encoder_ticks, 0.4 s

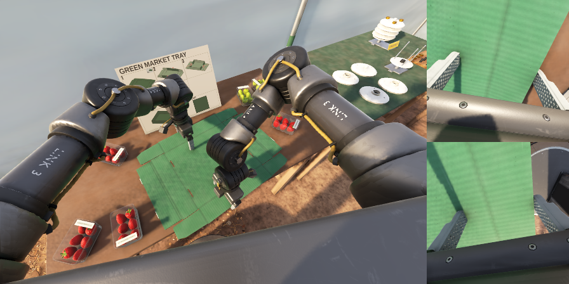R joints 86 3 -128 124 -58 -27 91, 326 -94 12, 5 3 -100, -91 -41 -6, 102. L joints 83 -12 -127 40 -60 24 84, 608 30 17, -4 -2 -100, 91 41 -5, 110. Torso joints 824. Base. Camera 121 -13 659, 57 -10 -82, -18 -98 0
3028,2082,586,3460,1384,1737,3086,102,2990,1914,599,2503,1366,2325,3004,110,824,0,0,2048

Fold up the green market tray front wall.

3024,2084,586,3449,1386,1755,3076,100,3029,1948,661,2622,1333,2265,3050,90,823,0,0,2048
